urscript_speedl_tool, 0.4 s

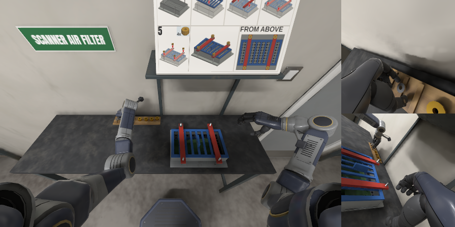R 377 503 340, -31 93 21, -76 -38 53, 65, tips 15 7 124, 21 86 126, 4 87 125, -12 87 122, -28 89 109. L -299 661 527, 0 100 0, 82 0 -58, 19, tips 15 -23 124, 15 -71 126, 7 -43 74, -10 -40 66, -21 -39 60. Base. Head 0 49. Camera 685, 0 75 66, 100 0 0

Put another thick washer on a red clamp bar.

speedl(in_tool([0.000, 0.000, 0.000, 0.00, 0.00, 0.00]), a=5) # right
rq_move(84) # right
set_thumb([0.000, 0.000, 0.000]) # right
set_index([0.000, 0.000, 0.000]) # right
set_middle([0.000, 0.000, 0.000]) # right
set_ring([0.000, 0.000, 0.000]) # right
set_little([0.000, 0.000, 0.000]) # right
speedl(in_tool([0.000, 0.000, 0.000, 0.00, 0.00, 0.00]), a=5) # left
rq_move(233) # left
set_thumb([0.001, -0.018, 0.000]) # left
set_index([0.002, 0.027, 0.000]) # left
set_middle([0.000, 0.000, 0.000]) # left
set_ring([0.000, 0.000, 0.000]) # left
set_little([0.000, 0.000, 0.000]) # left
set_base([0.000, 0.000, 0.000])
set_head([0.00, 0.00])
